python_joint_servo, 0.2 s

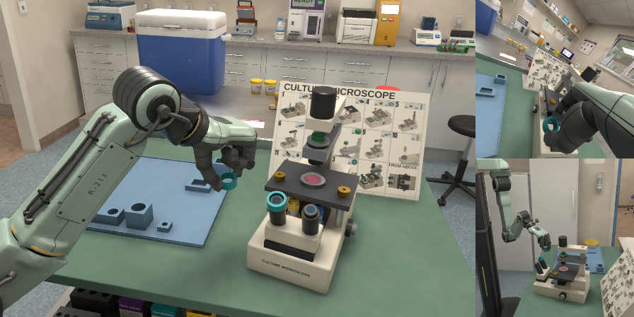R joints 58 0 136 10 -86 -4, 381 -364 214, 20 -13 -97, 64 -73 23, 17, tips 19 30 149, 20 79 150, 8 54 76, -13 51 67. Torso joints 743. Camera -233 -367 561, 89 -2 -45, -1 -100 3
arm.servo_j([1.010, -0.004, 2.369, 0.176, -1.495, -0.075])
arm.gripper.move(0.017)
arm.move_thumb(0.019, 0.030, 0.149)
arm.move_index(0.020, 0.079, 0.150)
arm.move_middle(0.008, 0.054, 0.076)
arm.move_ring(-0.013, 0.051, 0.067)
torso.move(0.743)

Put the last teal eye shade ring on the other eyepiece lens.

arm.servo_j([1.122, 0.044, 2.337, 0.196, -1.488, -0.064])
arm.gripper.move(0.002)
arm.move_thumb(0.020, 0.040, 0.147)
arm.move_index(0.021, 0.069, 0.148)
arm.move_ring(-0.013, 0.050, 0.068)
